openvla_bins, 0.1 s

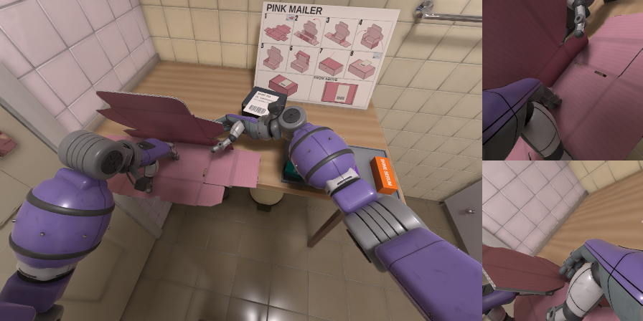R -83 -55 541, -83 56 -5, -46 -62 64, 58, tips 15 10 125, 21 82 125, 5 84 125, -12 85 121. L -214 30 542, -14 56 82, -39 72 -57, 96, tips 15 12 123, 21 -106 124, 4 -105 125, -13 -107 122. Base. Head 7 53. Camera 1285, 0 -61 -79

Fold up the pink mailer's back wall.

128 128 128 129 128 128 148 128 128 128 128 128 128 128 128 128 127 127 128 128 128 128 128 128 128 255 128 128 128 128 128 128 128 128 128 128 128 128 128 128 128 128 128
